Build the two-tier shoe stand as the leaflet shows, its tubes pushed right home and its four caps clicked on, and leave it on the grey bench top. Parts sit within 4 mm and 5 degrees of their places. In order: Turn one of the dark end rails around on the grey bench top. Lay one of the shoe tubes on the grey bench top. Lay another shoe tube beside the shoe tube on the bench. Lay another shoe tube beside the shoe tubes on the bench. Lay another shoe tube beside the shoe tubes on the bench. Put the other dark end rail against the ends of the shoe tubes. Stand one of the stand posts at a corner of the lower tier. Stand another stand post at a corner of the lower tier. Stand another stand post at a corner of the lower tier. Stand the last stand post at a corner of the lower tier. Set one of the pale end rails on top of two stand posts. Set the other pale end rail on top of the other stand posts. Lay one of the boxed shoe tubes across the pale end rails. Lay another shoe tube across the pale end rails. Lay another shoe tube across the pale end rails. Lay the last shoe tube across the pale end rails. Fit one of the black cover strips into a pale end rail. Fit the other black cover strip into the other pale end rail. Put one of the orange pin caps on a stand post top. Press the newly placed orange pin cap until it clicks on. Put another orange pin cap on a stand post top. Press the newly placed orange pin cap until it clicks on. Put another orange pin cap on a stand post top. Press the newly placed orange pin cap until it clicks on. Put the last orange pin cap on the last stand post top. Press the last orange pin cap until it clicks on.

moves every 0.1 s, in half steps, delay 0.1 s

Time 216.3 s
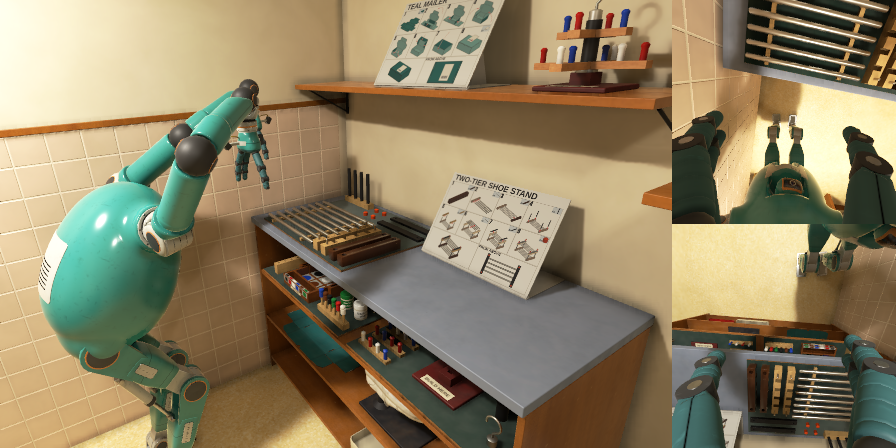C521 R429582561499600500436499577126t500425646i512574647m488574647e411549493 L415580654500600501564501423126t500575645i512426647m488426647e363555612

hold
R500494500e491490500 L498494499
R498480499e476468499 L498478499e496482498
R496462498501500498500e463444497 L496460498501500498500e494464499
R495448497e456430498 L497444496e490452502
R495442497501500498500e452424503 L497438496501500498500e488448510
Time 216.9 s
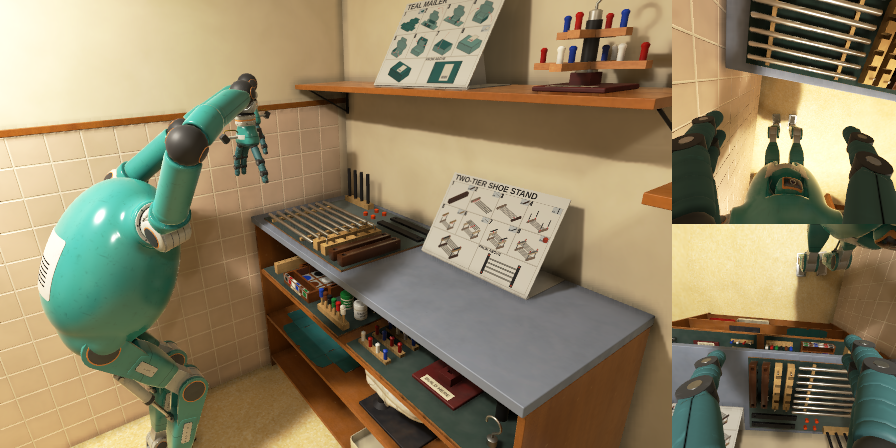C521 R428576561500600501436500577126t500425646i512574647m488574647e407542493 L414573654501600501564500423126t500575645i512426647m488426647e362551612

R498446499e458430504 L498442499e488450510
R500452500e472438502 L498450499e488454510
R501456498e483444498 L498456499500500500500e488454510
R498458499e487448498 L500456500e487456513
R500462500e492450498 L502464501e488460521
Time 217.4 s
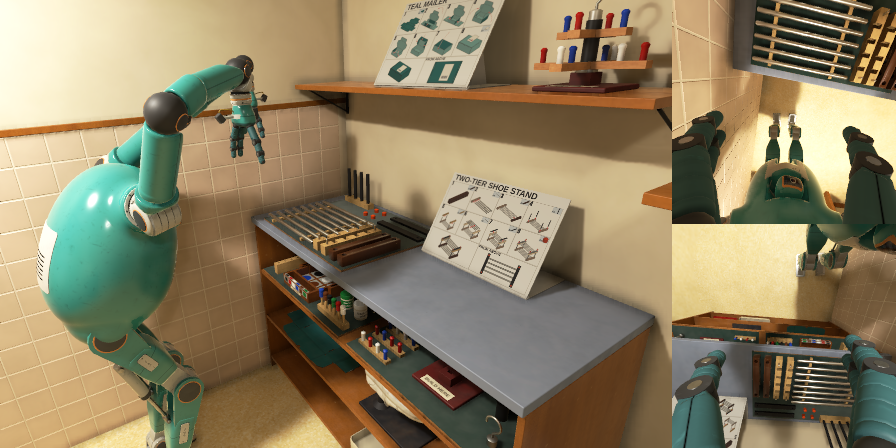C521 R428562560501600501436500577126t500425646i512574647m488574647e398524494 L413558653501600502564501423126t500575645i512426647m488426647e359538615

R503468504e496452500 L503472504e486464529
R506484505499500502500e497456505 L506490505499500502500e484474537
R509502509498500504500e505478509 L510508507498500504500e493492537
L508514506
R504506502
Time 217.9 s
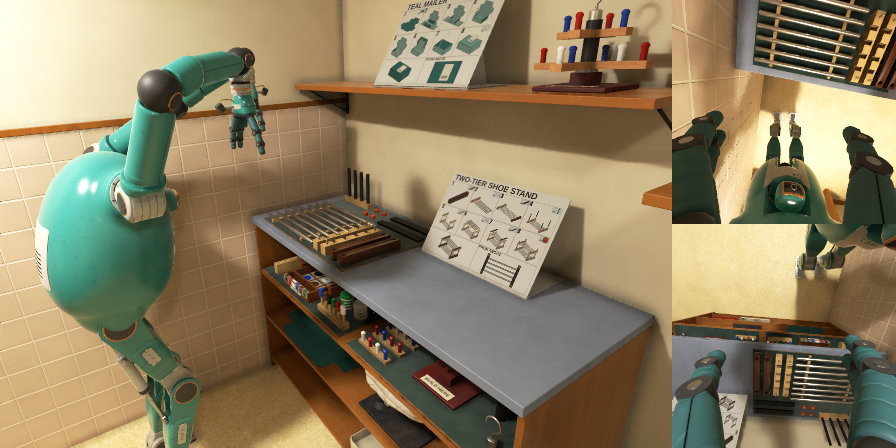C521 R429557561499600500436500577126t500425646i512574647m488574647e396512495 L415555654499600501564501423126t500575645i512426647m488426647e355529622

hold
hold
R516500504e514504507 Lt500496500i500504500m500504500
R538504514e530510517 Lt500488500i500512500m500512500
R559508520e542516528 Lt500488500i500512500m500512500
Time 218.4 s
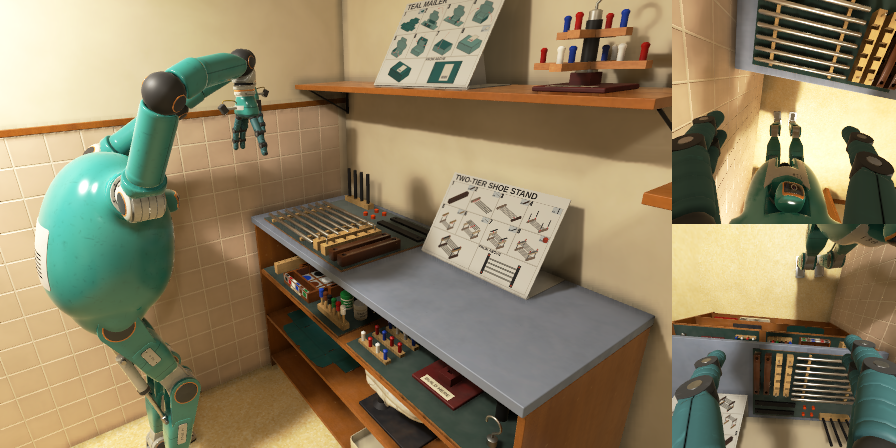C521 R431557562500600500436500577126t500425646i512574647m488574647e398513496 L415555654500600501564501423126t500573646i512429647m488429647e356530623

R565508523500498500500e546520534 Lt500490500i500511500m500511500
R556506519501498498500e539520528 Lt500493500i500511500m500511500
R540504513e528516520 Lt500494500i500511500m500511500
R521502506e515508510 Lt500495500i500511500m500511500
Lt500494500i500511500m500511500
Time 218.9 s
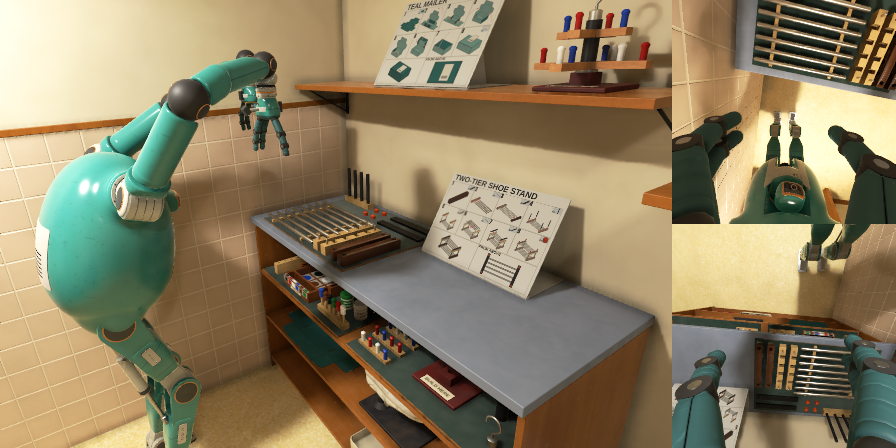C521 R445559567500600500435500576126t500425646i512574647m488574647e408518504 L415555654500600501564501423093t500558646i512447647m488447647e356531623

Lt500493500i500511500m500511500
Lt500492500i500511500m500511500
Lt500491500i500512500m500512500
Lt500491500i500512500m500512500
Lt500491500i500510500m500510500
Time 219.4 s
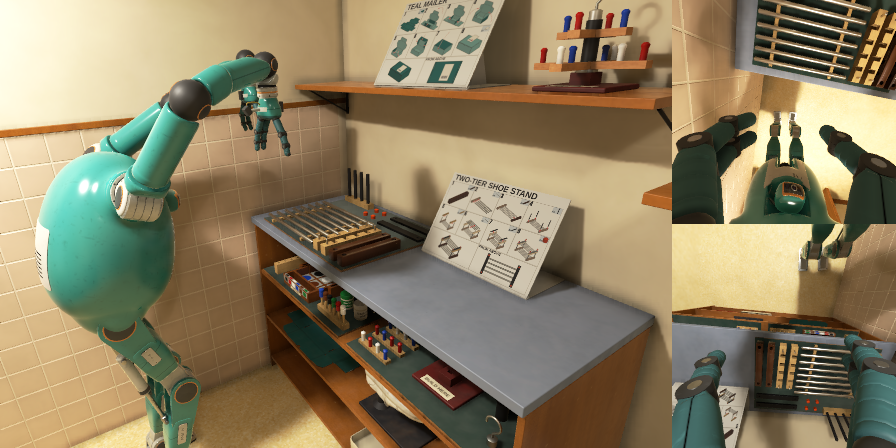C521 R446559567500600500435500576126t500425646i512574647m488574647e409518504 L415555654500600501564501423066t500547646i512464647m488464647e356530623

Lt500492500i500505500m500505500
Lt500489500i500504500m500504500 B500500499
Lt500489500 B501500495
Lt500495499i500506499m500506499 B503499487
Li500501500m500501500 B505499478
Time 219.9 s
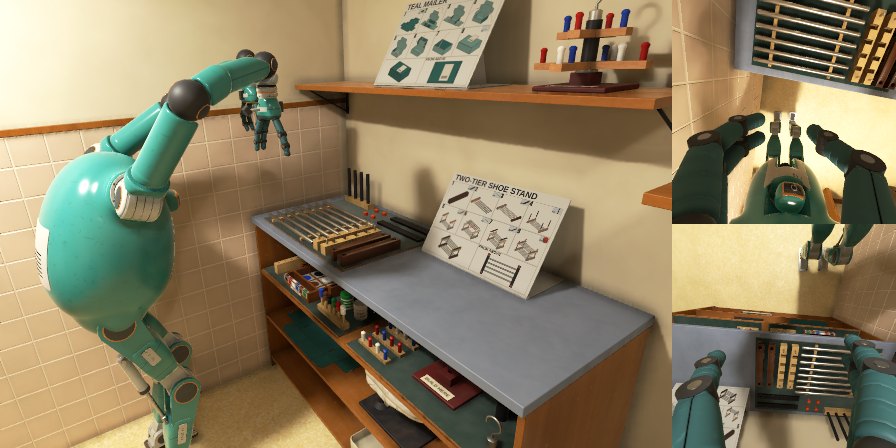C521 R446559565500600500436500577126t500425646i512574647m488574647e409518504 L416555653500600501563501423043t500532646i512472647m488472647e356530623

Lt500497500 B506499469
Lt500497500i500498500m500498500 B507498462
B509498454
B511497447
B512497441
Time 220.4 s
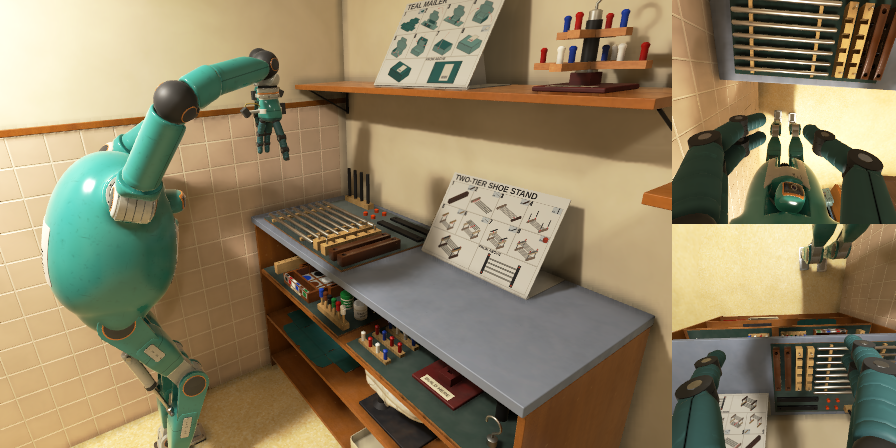C521 R448559550500600500447500585126t500425646i512574647m488574647e404518494 L431555641500600501552501415040t500530646i512472647m488472647e366530620

B513496435
R500500500 B513496430
B514496425
B515496422
B516496419
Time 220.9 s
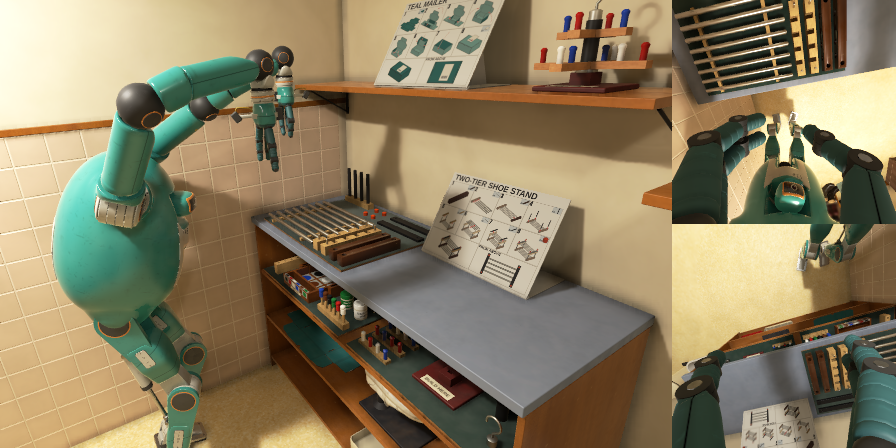C521 R448559519500600500471500596126t500425646i512574647m488574647e392518478 L454555612500600501529501404040t500529645i512472647m488472647e386530609

B516495418
B516495417
B516495416
B516496417
B516496418
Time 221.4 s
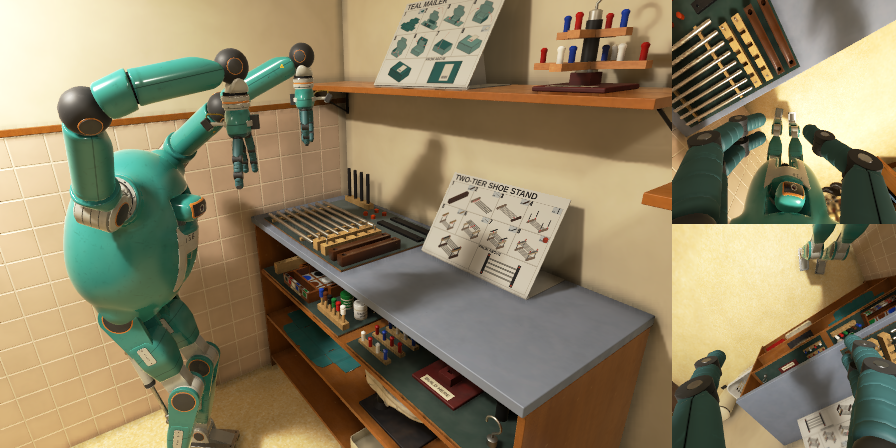C521 R437559485500600500501500600126t500425646i512574647m488574647e371518463 L472555571500600501498501400040t500529645i512472647m488472647e405530589

B516496421
B515496424
B514496429
B513496434
B512496439
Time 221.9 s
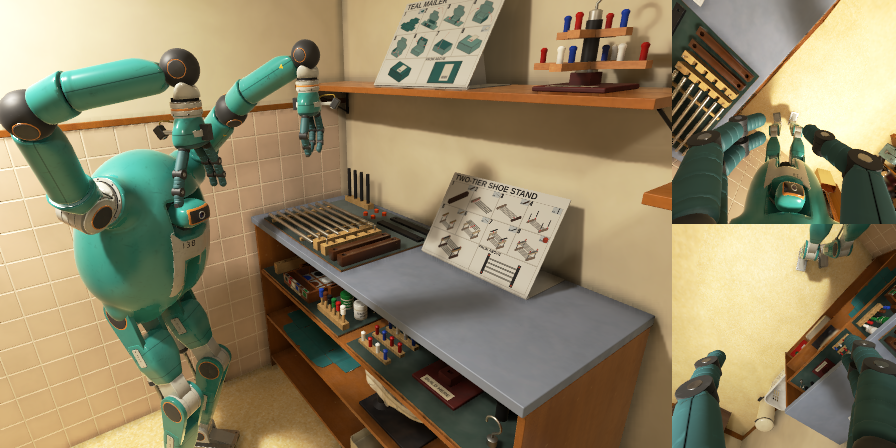C521 R419559457500600500529500596126t500425646i512574647m488574647e348518455 L476555530500600501470501405040t500529645i512472647m488472647e417530566

B511497445
B510498452
B508498459
B506498467
B505499475
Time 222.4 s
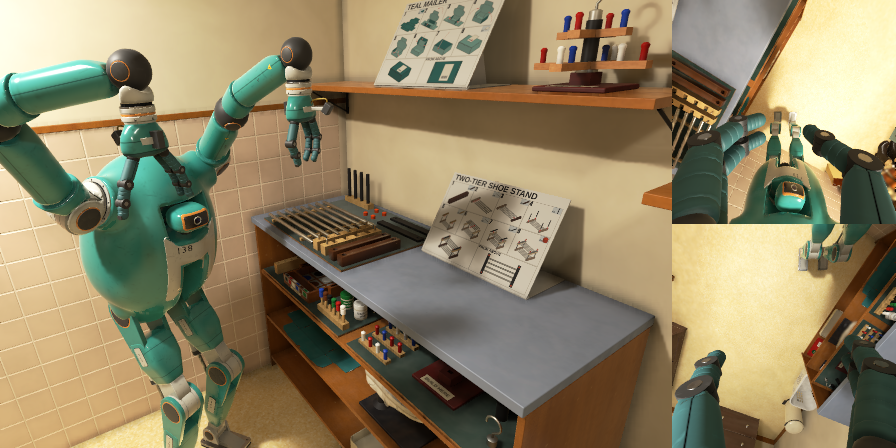C521 R403559443500600500546500589126t500425646i512574647m488574647e332518453 L472555504501600501453501412040t500529645i512472647m488472647e421530548

B503500484
B501500492
hold
hold
hold
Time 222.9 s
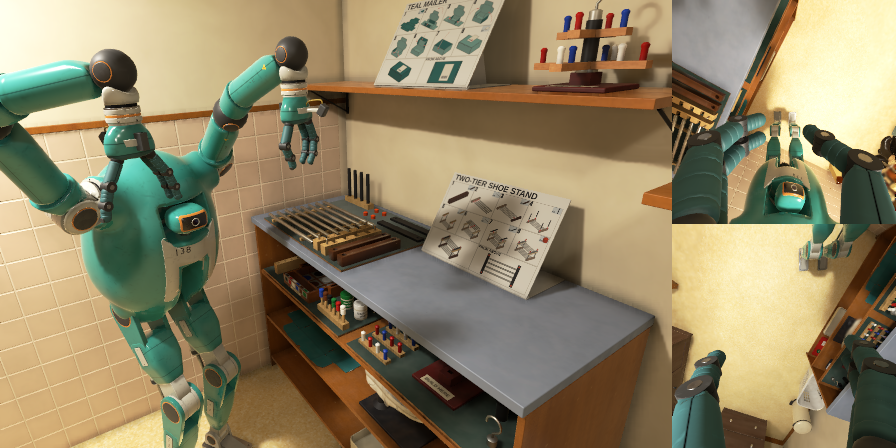C521 R398559440500600500550500587126t500425646i512574647m488574647e327518453 L471555498501600501449501414040t500529645i512472647m488472647e422530544

hold
L511510517500498500500
L523520539
L534532559500496500500
L543540573500494500500
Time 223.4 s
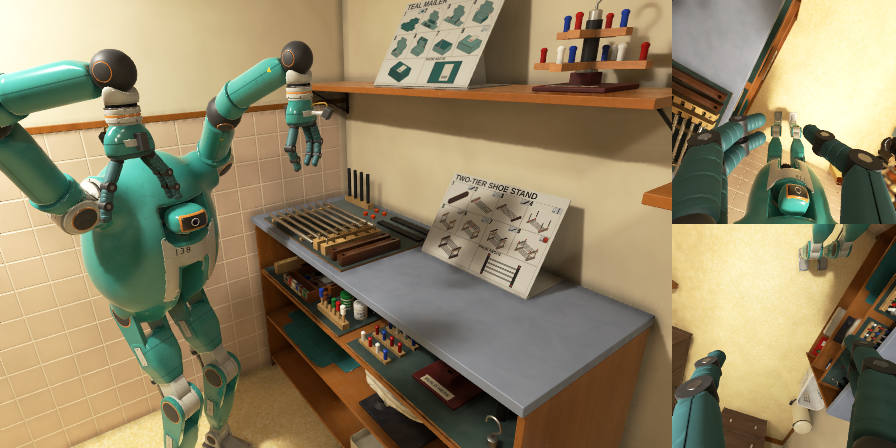C521 R398559440500600500550500587126t500425646i512574647m488574647e327518453 L474558504501600501450501413040t500529645i512472647m488472647e418530542

L550544580500494500500
L551544581500494500500
L551544581501494499500
L550544583501494499500
L550544583500494500500
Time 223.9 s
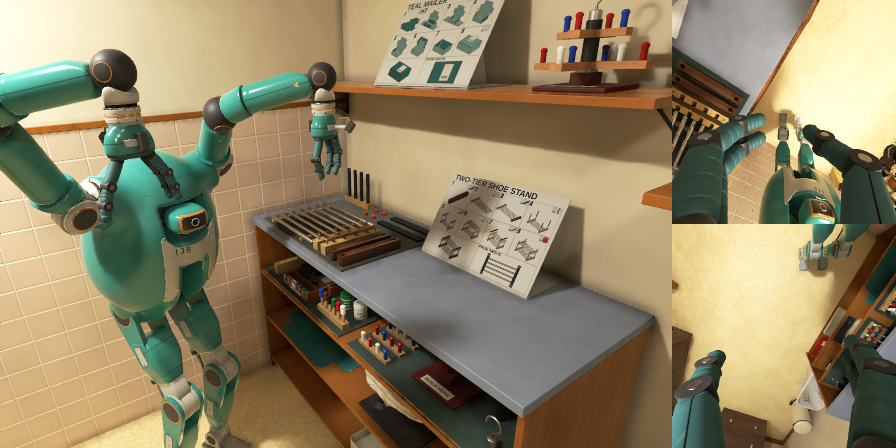C521 R399559440500600500550500587126t500425646i512574647m488574647e327518453 L487569525500600500455501411040t500529645i512472647m488472647e416531541

L551546581500492500500e531502515
L551544581500492500500e532500519
L548544581501494499500
L548550581501494501500
L550540580500494500500
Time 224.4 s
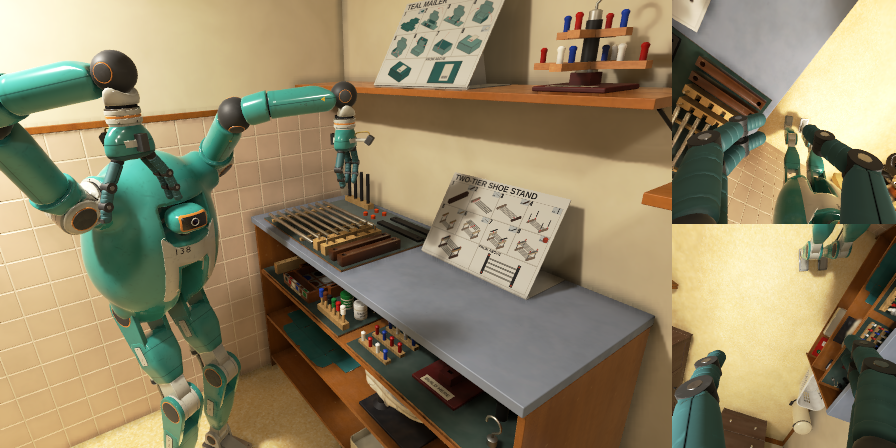C521 R399560440500600500550500587126t500425646i512574647m488574647e327518453 L500582548500600501461500408040t500529645i512472647m488472647e425532544

L551544581499494499500
L551546581500494497500
L551544581501494499500
L550544580500494500500
L551544581500494500500
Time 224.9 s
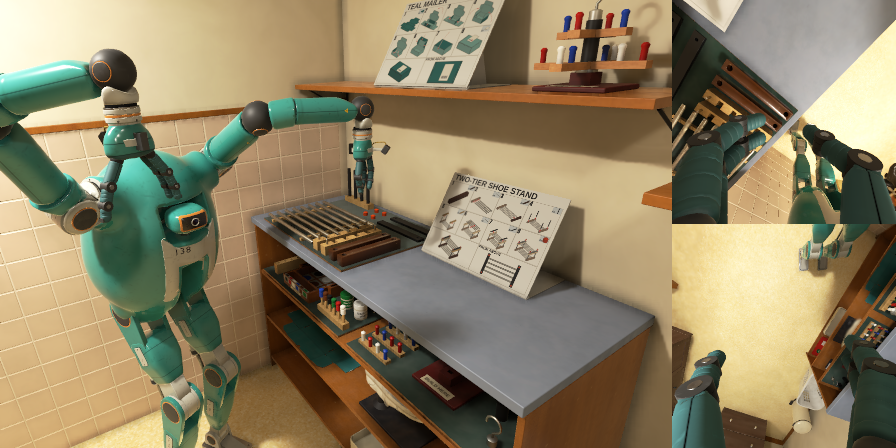C521 R398559440500600500550500587126t500425646i512574647m488574647e327518453 L514594569500600500466500406040t500529645i512472647m488472647e439535552

L551544581500494500500
L550546583500492500500
L548546581501492499500
L548544579501494499500
L547540574499496499500
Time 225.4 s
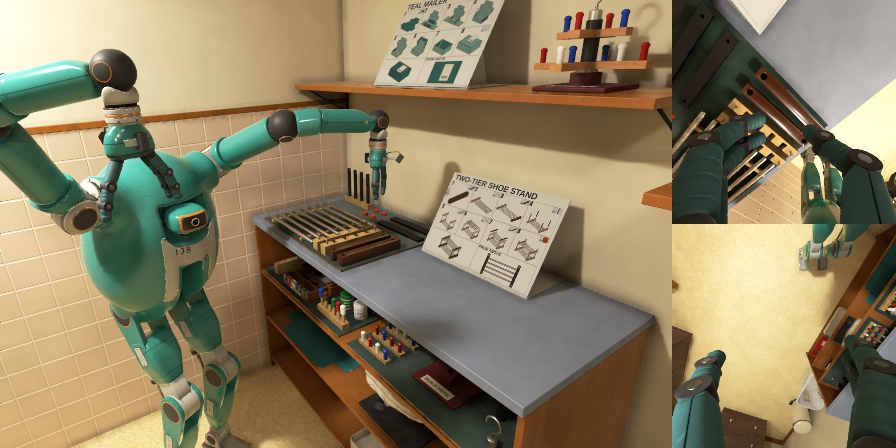C521 R399559440500600500550500587126t500425646i512574647m488574647e327518453 L527606591500600500472500404040t500529645i512472647m488472647e454543566

L537532559499496499500
L526522541
L512510521501498499500
hold
hold
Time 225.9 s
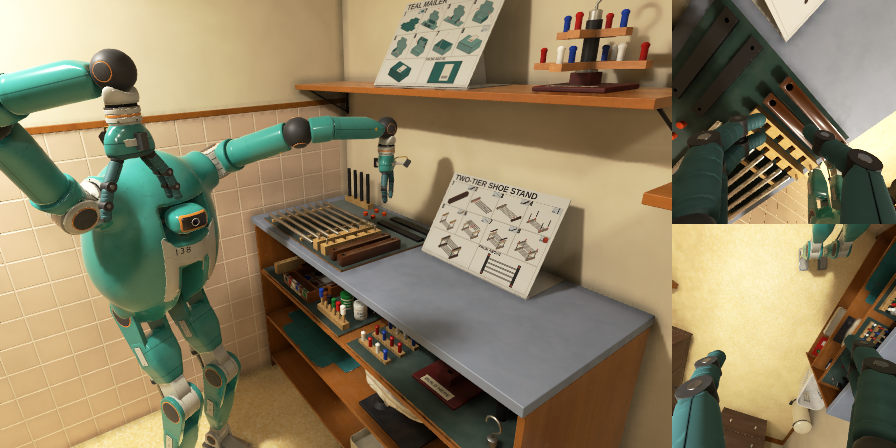C521 R399559440500600500550500587126t500425646i512574647m488574647e327518453 L534612603500600500475500403040t500529645i512472647m488472647e463550579

hold
E502500
E517504
E546510
E580517
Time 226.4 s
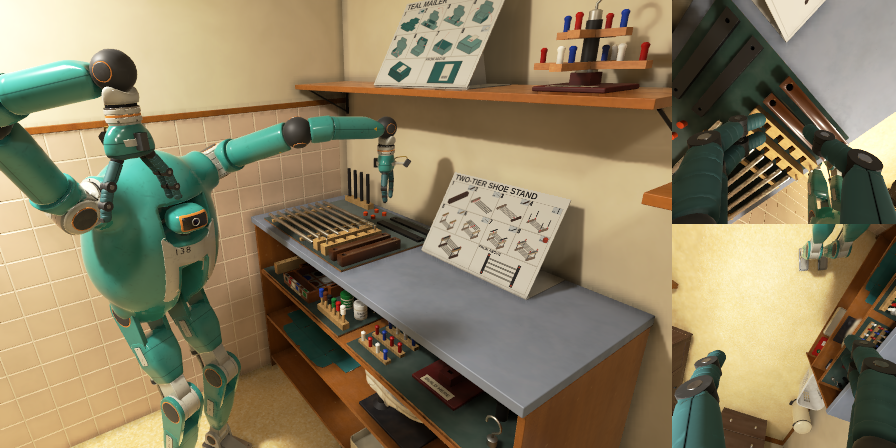C521 R399559440500600500550500587126t500425646i512574647m488574647e327518453 L534612603500600500475500403040t500529645i512472647m488472647e463550579

E611524
E629528
E633529
E621526
E594520
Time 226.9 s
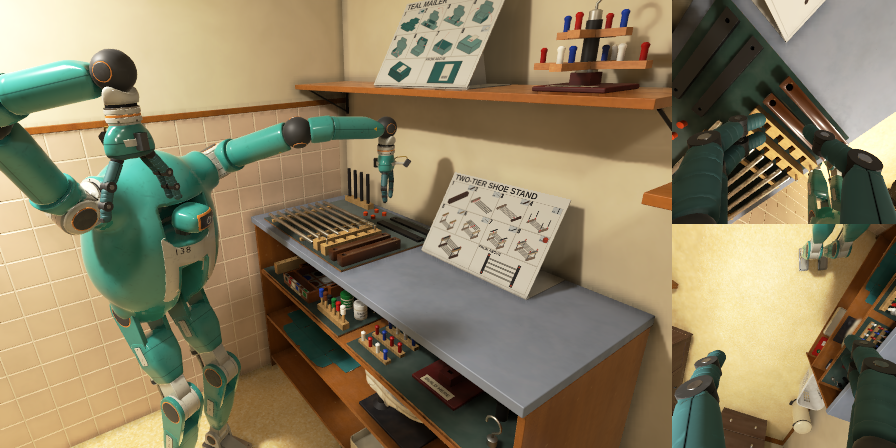C521 R399559440500600500550500587126t500425646i512574647m488574647e327518453 L534612603500600500475500403040t500529645i512472647m488472647e463550579

E557512
hold
hold
hold
hold
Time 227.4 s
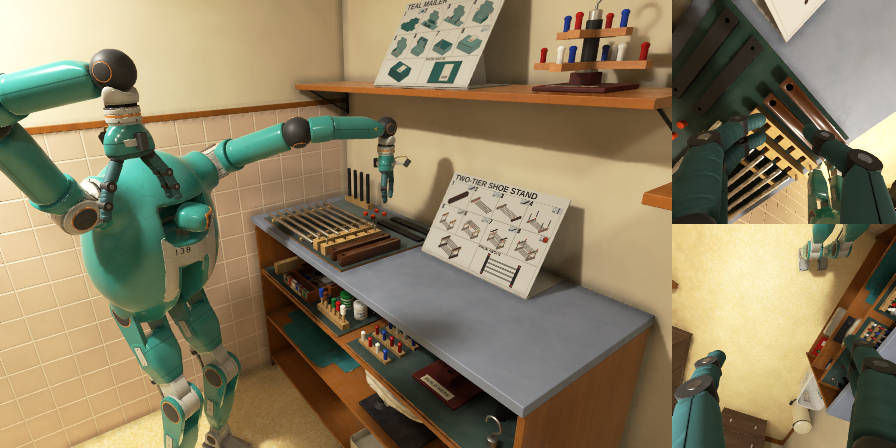C521 R399559440500600500550500587126t500425646i512574647m488574647e327518453 L534612603500600500475500403040t500529645i512472647m488472647e463550579

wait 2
L499510496500492500500
L497522490500482500500
L494534483500474502500
L490538481500468500500
L488542480500464500500
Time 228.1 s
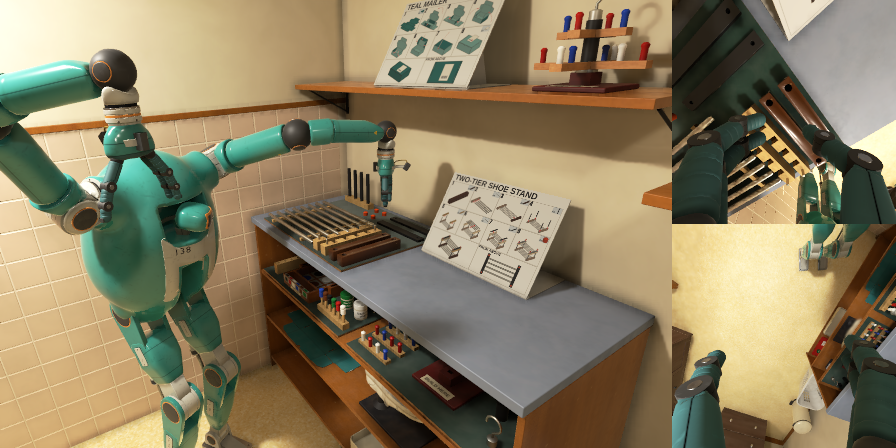C521 R398559440500600500550500587126t500425646i512574647m488574647e327518453 L533616601500600500486500401040t500529645i512472647m488472647e463552577

L489542478500464500500
L491544479500464500500
L491544479500462500500
L491544479500462500500
L489544478500464500500
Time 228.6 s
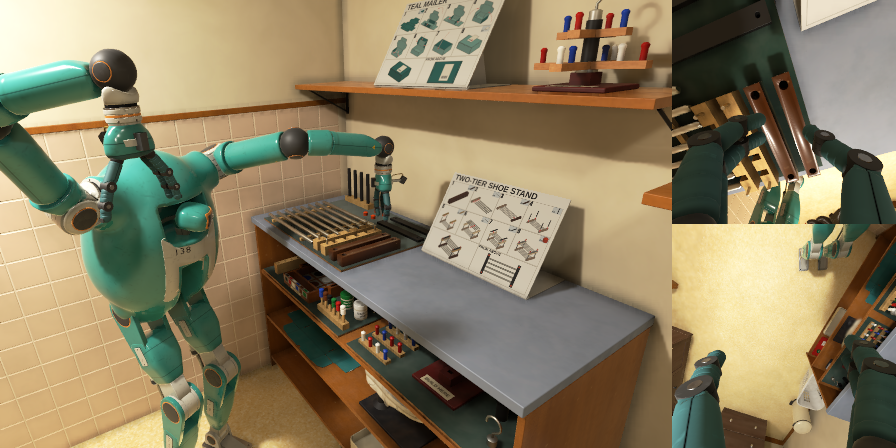C521 R399559440500600500550500587126t500425646i512574647m488574647e327518453 L531628596500600500520500402040t500529645i512472647m488472647e461558569

L491544479500466500500
L492540481500466500500e495532479
L492532485500472500500e496528483
L493522491500482500500e497518490
L497510496500492500500
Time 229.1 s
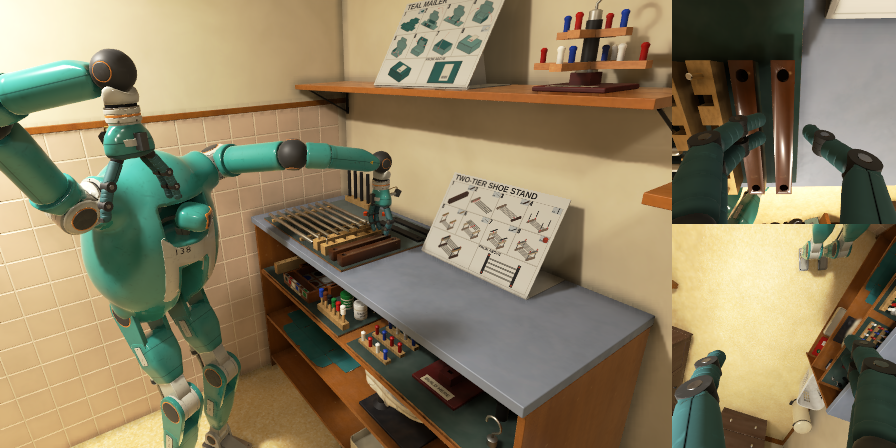C521 R399559440500600500550500587126t500425646i512574647m488574647e327518453 L528639590500600500549500413040t500529645i512472647m488472647e460565563

hold
hold
hold
L481508487
L463520475
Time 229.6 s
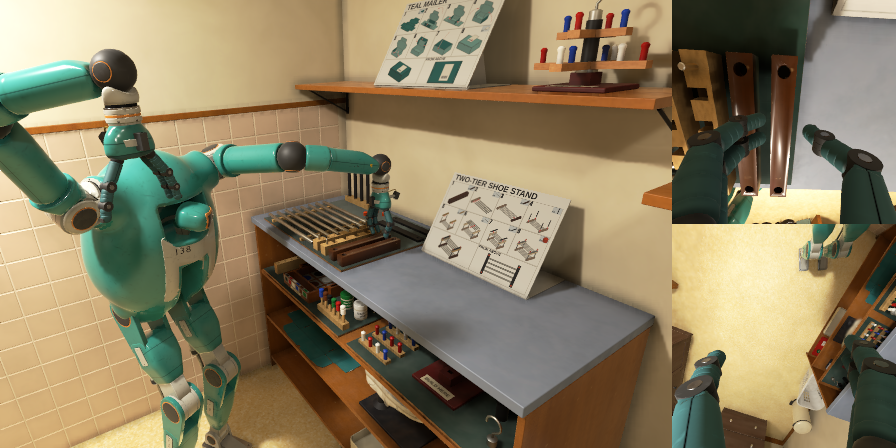C521 R399559440500600500550500587126t500425646i512574647m488574647e327518453 L527640590500600500552500415040t500529645i512472647m488472647e459566563

L456530470
L461536475t500496500i500504500m500504500
L476540485t500495500i500505500m500505500e485524476
L493540495t500495500i500505500m500505500e497528490
L500526500t500495500i500505500m500505500e502518498
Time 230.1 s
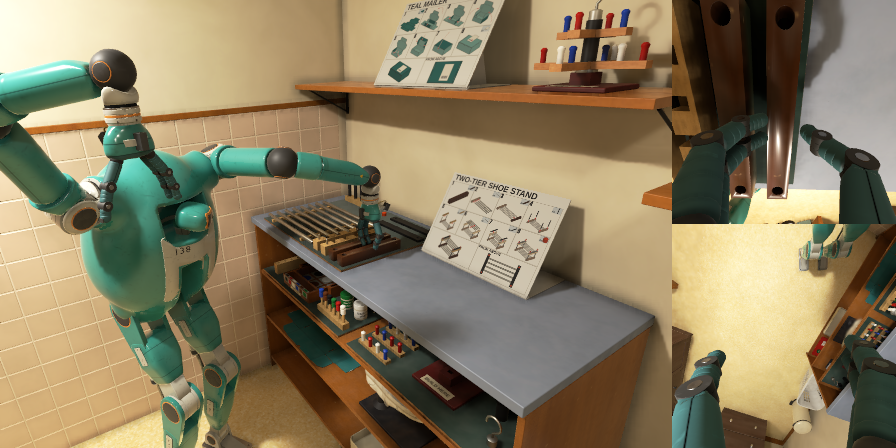C521 R398559440500600500550500587126t500425646i512574647m488574647e327518453 L518649584500600500552500415033t500526645i512475647m488475647e453568553

Lt500495500i500500499m500500499
Lt500495500i500499500m500499500
Lt500489496i500509497m500509497
L500496500t500480491i500519494m500519494
L500476500t500472485i500527490m500527490
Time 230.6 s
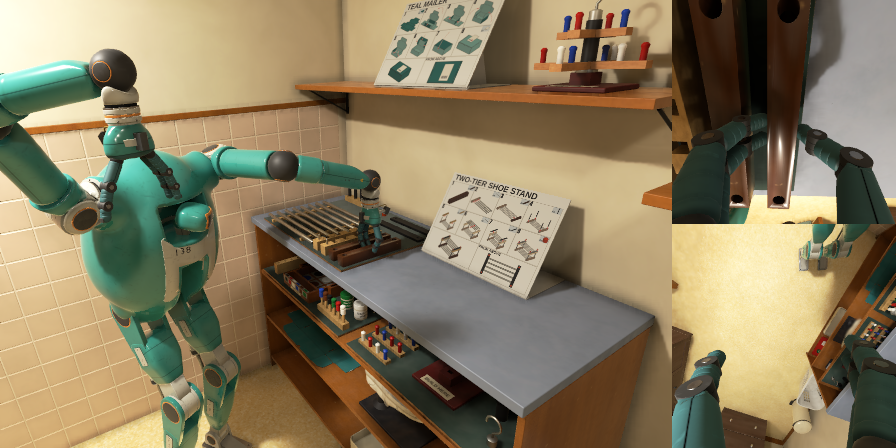C521 R398559440500600500550500587126t500425646i512574647m488574647e327518453 L518651584500600500552500415027t500521645i512476646m488476646e453570553

L500452500500498500500i500525491m500525491
L500446498500488500500t500472486
L501454496500478500500
L503470494500470500500
L503484494500466500500
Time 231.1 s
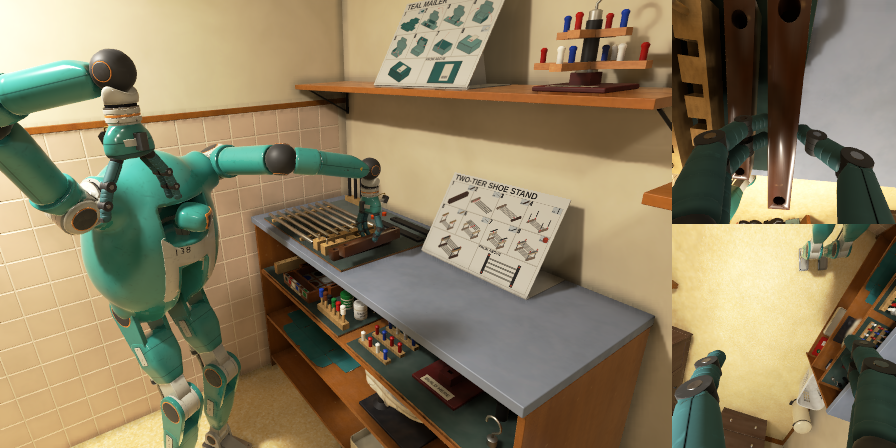C521 R398559440500600500550500587126t500425646i512574647m488574647e327518453 L519640583500600500561500421026t500520645i512478646m488478646e452565553

L503492494500464502500
L503492494500462500500
L503492494500462500500
L501492492500462500500
L503492492500462500500
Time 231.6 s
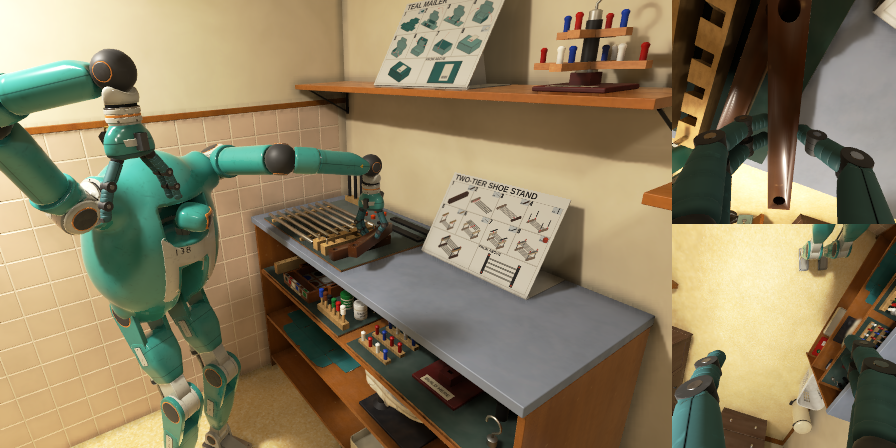C521 R399559440500600500550500587126t500425646i512574647m488574647e327518453 L519638581500600500584500446026t500520645i512478646m488478646e452565552

L503492492500462500500
L503494492500462500500
L503494492500462500500
L503496492500462500500
L503496494500462500500
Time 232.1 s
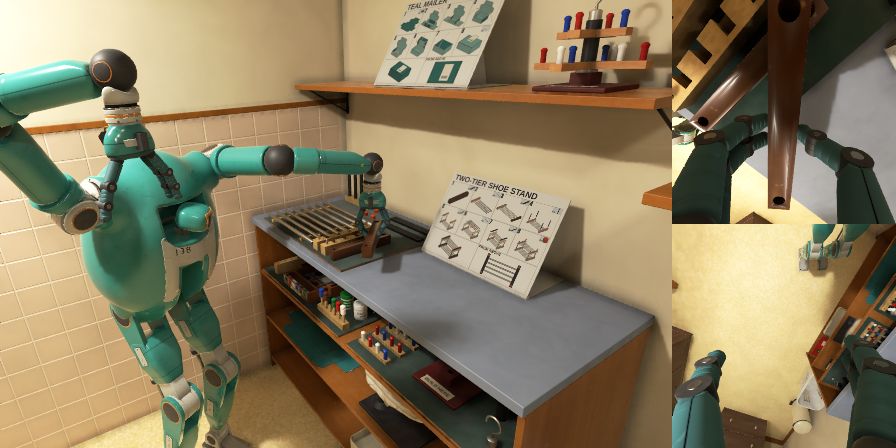C521 R399559440500600500550500587126t500425646i512574647m488574647e327518453 L520636579500600500598500479026t500520645i512478646m488478646e451566551

L503498494500462500500
L503498494500462500500
L503500494500462500500
L503498494498462500500
L501498492498462500500
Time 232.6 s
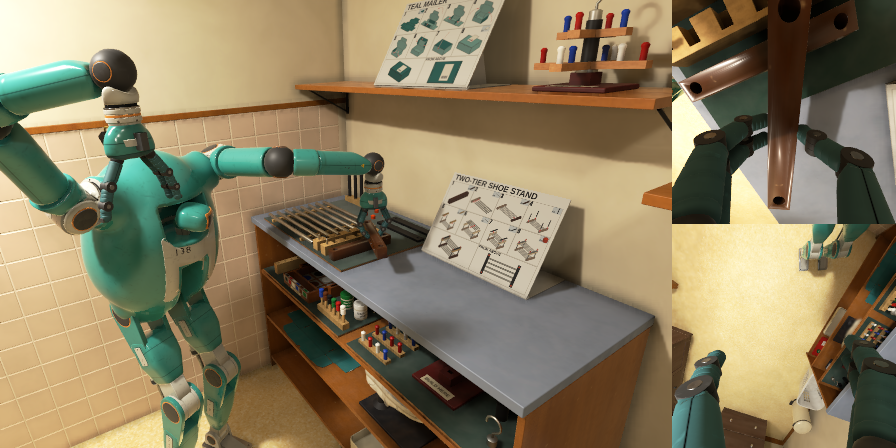C521 R399559440500600500550500587126t500425646i512574647m488574647e327518453 L521636578500600500599500515026t500520645i512478646m488478646e451567551

L503498492500462500500
L503500492500462500500
L503500494500462500500
L503500494500462500500
L503498492500462500500
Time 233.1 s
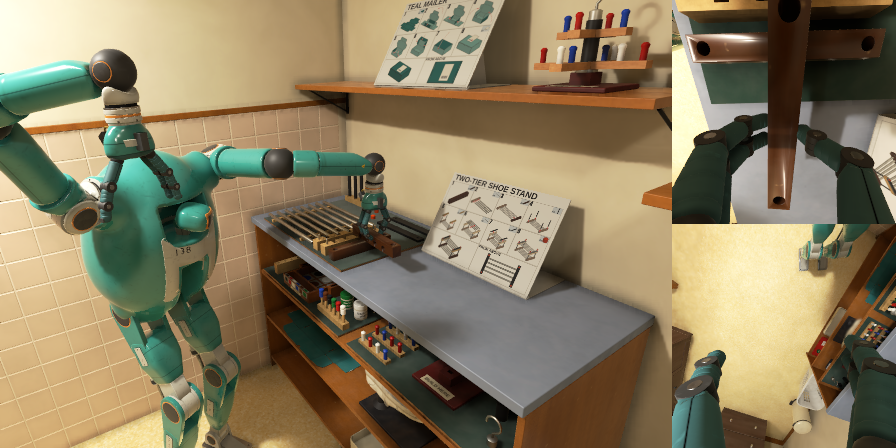C521 R399559440500600500550500587126t500425646i512574647m488574647e327518453 L522636576501600500587499549026t500520645i512478646m488478646e451568551

L503498492500462500500
L503500492500462500500
L501500492500462502500
L501500494500462502500
L503500494500462500500
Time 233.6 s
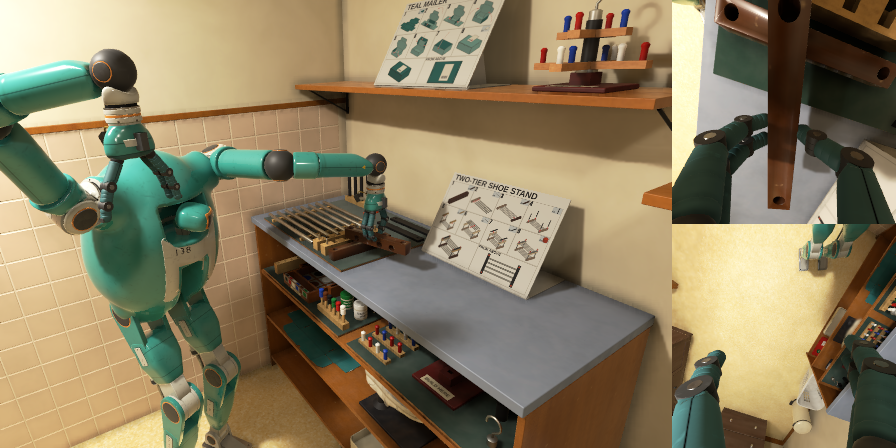C521 R399559440500600500550500587126t500425646i512574647m488574647e327518453 L522636574500600500565500576026t500520645i512478646m488478646e451569551

L503500494500462500500e500496502
L503498494500462500500
L503498494498462500500
L503504494498462500500
L503504494500462500500
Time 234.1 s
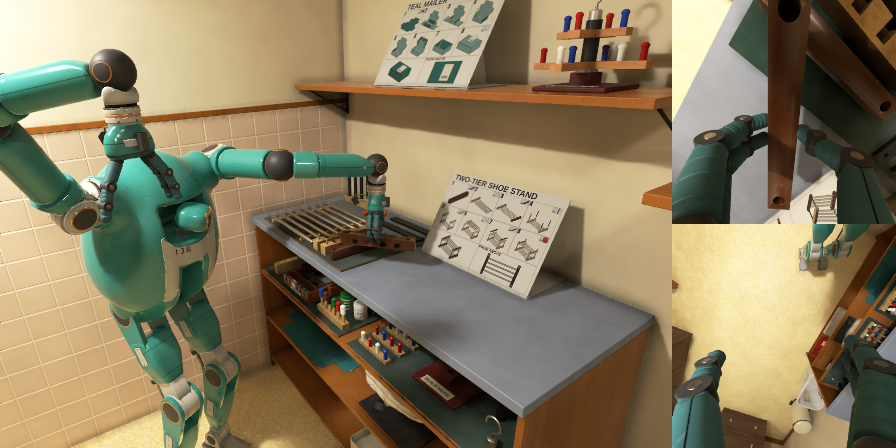C521 R399559440500600500550500587126t500425646i512574647m488574647e327518453 L523636572500600500534500594026t500520645i512478646m488478646e451569551

L503506492500464500500
L503512490500462500500
L503516490500462500500
L503518492500462500500
L503518494500462500500
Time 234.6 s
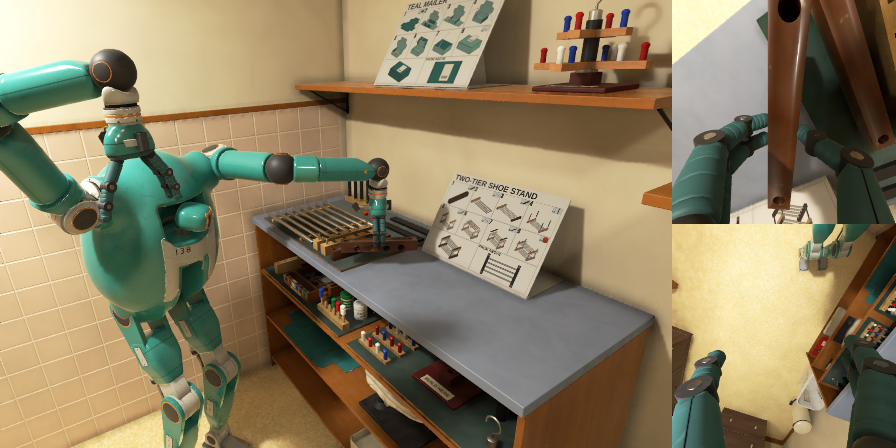C521 R399559440500600500550500587126t500425646i512574647m488574647e327518453 L524640570500600500500500600026t500520645i512478646m488478646e452572551

L503518494500462500500
L503516492500462500500
L503518492500462500500
L503518494500464498500
L503516494500466498500
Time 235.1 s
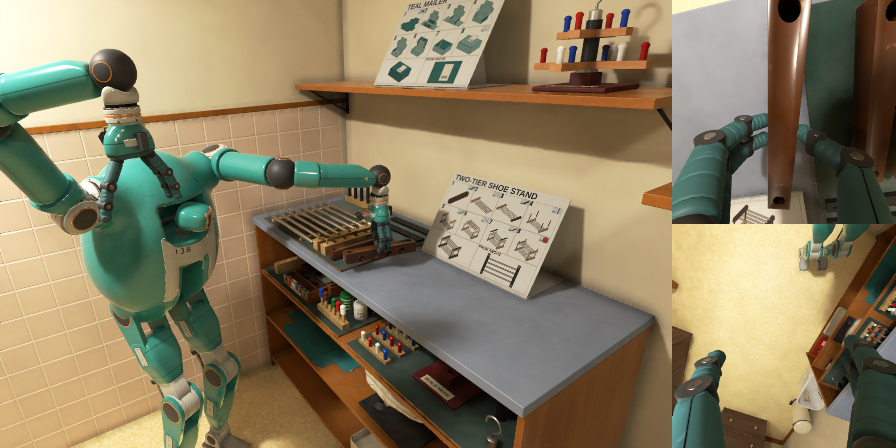C521 R399559440500600500550500587126t500425646i512574647m488574647e327518453 L525645568500600500465500594026t500520645i512478646m488478646e452575551

L503512496500472500500
L501510496500480500500
L500504498498490500500
L500500500498496500500
hold
